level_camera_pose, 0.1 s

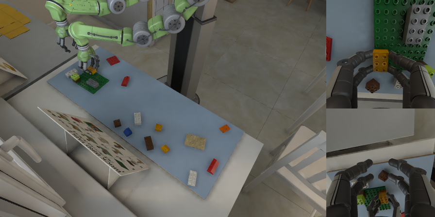R -496 816 1010, 0 100 0, 72 0 70, 32, tips 18 -24 147, 18 24 147, -18 24 146, -18 -24 147. L -370 872 893, 1 100 0, -56 0 -83, 25, tips 18 20 146, 18 -21 146, -18 -21 146, -18 20 146. Base. Camera 919, 5 81 58, 100 -6 0
R376704503500600500572500570032t500500500i500500500m500500500r500500500 L407718473501600500444500417025t500500500i500500500m500500500r500500500 B500500500

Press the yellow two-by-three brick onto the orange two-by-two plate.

R376704502500600500572500570032 L408720473502600499444500417010t500471485i500541475m500541475r500459475
